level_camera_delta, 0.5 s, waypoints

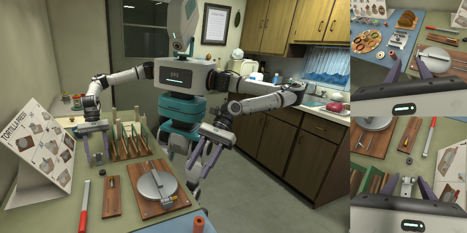R -321 508 725, 24 86 -44, -88 0 -47, 66. L 96 405 528, -49 70 -52, -74 -1 67, 50. Base. Camera 1398, 2 37 93, 100 -5 0

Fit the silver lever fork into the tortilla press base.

R500500500500500500465 L500500500500500500500 B500500500
